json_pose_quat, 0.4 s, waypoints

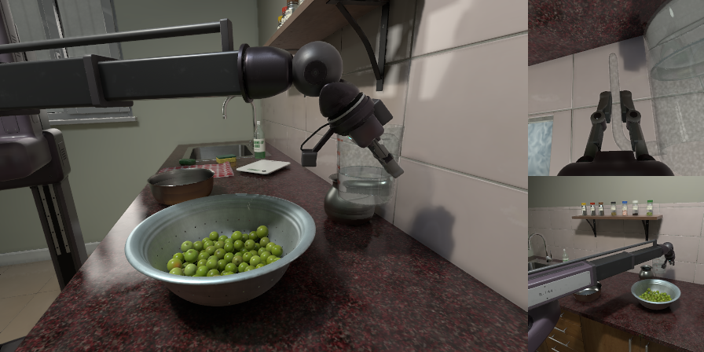R 654 830 186, 26 58 -77, -88 47 6, 9. Camera 931 472 293, -87 41 -27, 44 90 -4
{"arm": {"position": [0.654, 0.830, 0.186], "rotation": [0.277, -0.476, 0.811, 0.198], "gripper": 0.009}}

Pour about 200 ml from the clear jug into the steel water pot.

{"arm": {"position": [0.656, 0.831, 0.188], "rotation": [0.304, -0.489, 0.801, 0.165], "gripper": 0.000}}
